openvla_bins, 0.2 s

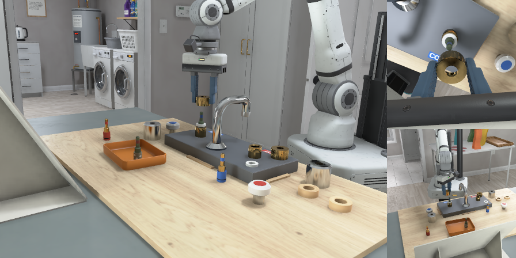R 27 -82 998, -2 97 25, -93 -11 35, 39. Camera 1117, 3 -97 -26

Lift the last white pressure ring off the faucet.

132 138 149 127 155 135 1
